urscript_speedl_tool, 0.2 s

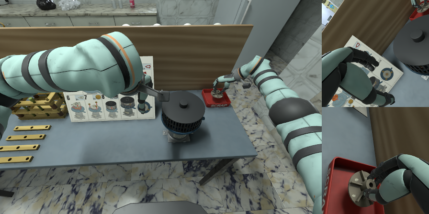R 317 479 529, 0 100 0, -84 0 55, 14, tips 13 26 104, 20 53 105, 5 52 106. L -43 278 263, 1 100 1, -13 1 -99, 59, tips 13 -3 104, 20 -75 105, 6 -75 105. Base. Head -2 41. Camera 551, 0 76 65, 100 -1 0

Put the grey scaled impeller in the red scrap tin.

speedl(in_tool([0.000, 0.000, 0.000, 0.00, 0.00, 0.00]), a=5) # right
rq_move(255) # right
set_thumb([0.000, -0.005, 0.003]) # right
set_index([0.002, 0.006, 0.002]) # right
set_middle([0.001, 0.007, -0.002]) # right
speedl(in_tool([-0.232, 0.125, 0.000, 0.00, 0.00, 0.00]), a=5) # left
rq_move(66) # left
set_thumb([0.000, 0.000, 0.000]) # left
set_index([0.000, 0.000, 0.000]) # left
set_middle([0.000, 0.000, 0.000]) # left
set_base([0.000, 0.000, 0.00])
set_head([0.00, 0.00])
